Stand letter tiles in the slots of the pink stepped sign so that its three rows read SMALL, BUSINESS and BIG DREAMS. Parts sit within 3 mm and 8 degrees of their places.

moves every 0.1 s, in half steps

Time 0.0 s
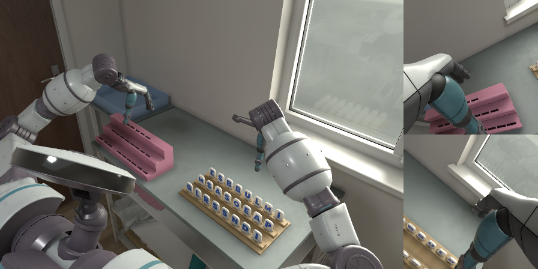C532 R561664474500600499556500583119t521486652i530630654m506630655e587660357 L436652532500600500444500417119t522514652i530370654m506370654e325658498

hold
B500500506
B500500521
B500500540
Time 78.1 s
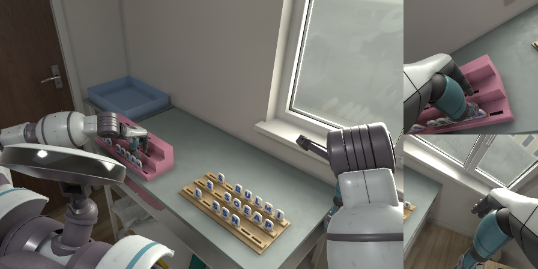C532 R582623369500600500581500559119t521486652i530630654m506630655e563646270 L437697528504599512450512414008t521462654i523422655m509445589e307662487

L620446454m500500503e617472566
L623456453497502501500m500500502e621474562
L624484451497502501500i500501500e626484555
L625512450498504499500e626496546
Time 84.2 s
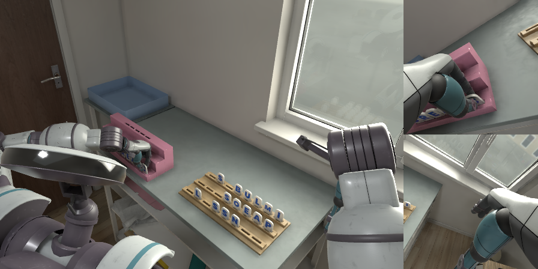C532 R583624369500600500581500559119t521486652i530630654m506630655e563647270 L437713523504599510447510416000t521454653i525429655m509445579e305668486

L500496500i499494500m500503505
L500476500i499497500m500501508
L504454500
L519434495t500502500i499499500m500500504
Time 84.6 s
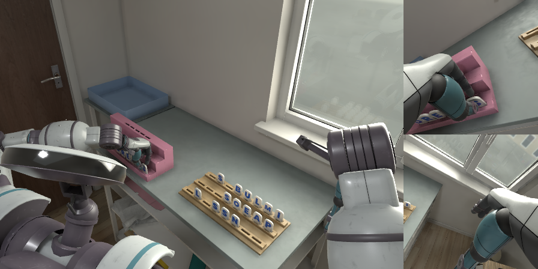C532 R583624370500600500581500559119t521486652i530630654m506630655e563647270 L437710523504599510447510416004t521460653i524423655m509447586e306667486

L541426487m500500503e544468528
L578432477i500499500m500500503e580466548
L611446470m500500503e613472562
L632472464m500499503e635482566
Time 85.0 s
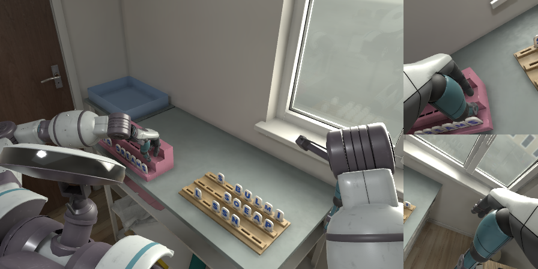C532 R582623369500600500581500559119t521486652i530630654m506630655e563646270 L452696519504599509447510416006t521461653i524423655m509447591e320661494

L639486462e643484558
L639502460e647490549
L640508459501502498500e647496538
L639512460e645502528
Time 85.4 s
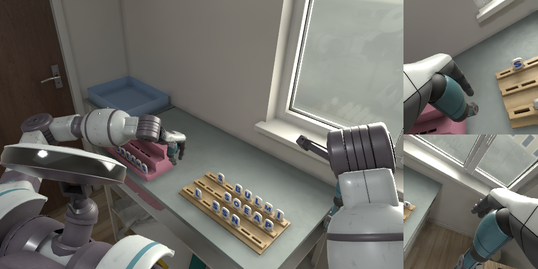C532 R583624369500600500581500559119t521486652i530630654m506630655e563646270 L480694511504599509446510416007t521461653i524423655m509446593e350659505

L638516460e647504518
L638518460e646506509
L638518460e642504501
L638522460e641508492
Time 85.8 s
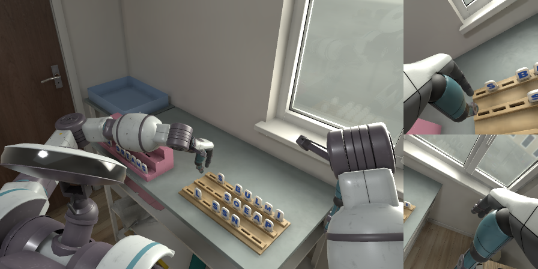C532 R583624369500600500581500559119t521486652i530630654m506630655e563646270 L508698502504600509446510416007t521461653i524423655m509446593e381659507

L635526461499502497500e634510484
L624530465e621512478
L609528471e604512476
L579526478e577514479
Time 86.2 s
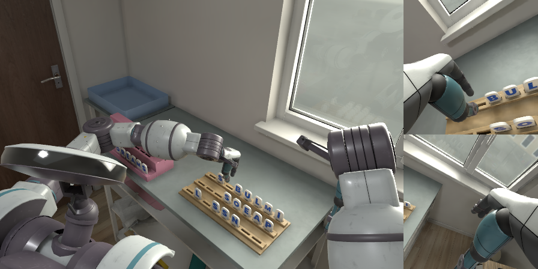C532 R583624369500600500581500559119t521486652i530630654m506630655e563646270 L534703495504600508446509417007t521461653i524423655m509446593e406661502

L550520485
L524510495
hold
hold
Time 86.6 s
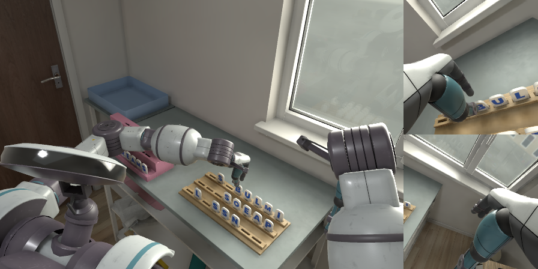C532 R583624369500600500581500559119t521486652i530630654m506630655e563646270 L541706493505600509446510417007t521461653i524423655m509446593e413663500

hold
hold
hold
L498500499
hold
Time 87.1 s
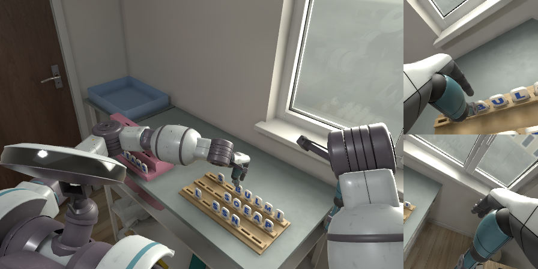C532 R583624369500600500581500559119t521486652i530630654m506630655e563646270 L541706493505599509445510417007t521461653i524423655m509446593e413663500

hold
hold
L499520502500498500500
L499540502t501498500i500501500
L499548502t500495500i500504500
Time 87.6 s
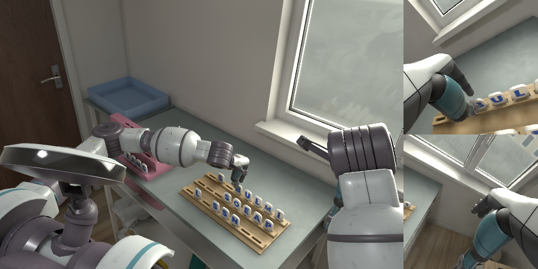C532 R583624369500600500581500559119t521486652i530630654m506630655e563646270 L541710493505599509446510416006t521461653i524423655m509446593e413665500

L501536503e500514500
L500520500t500496500i500505500
L500506500t500496500i500505500
Lt500496500i500505500
